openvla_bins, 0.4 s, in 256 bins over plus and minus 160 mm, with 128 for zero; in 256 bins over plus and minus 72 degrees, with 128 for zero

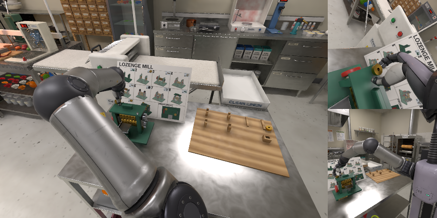R -219 -41 725, -1 77 63, -27 -61 74, 37, tips 13 14 105, 20 64 105, 5 64 105, -8 34 55. Base. Head -78 40. Camera 596, 0 -76 -64

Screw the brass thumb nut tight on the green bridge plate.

128 127 128 129 82 90 118 128 128 128 128 128 128 128 128 128 128 128 128 128 128 128 128 128
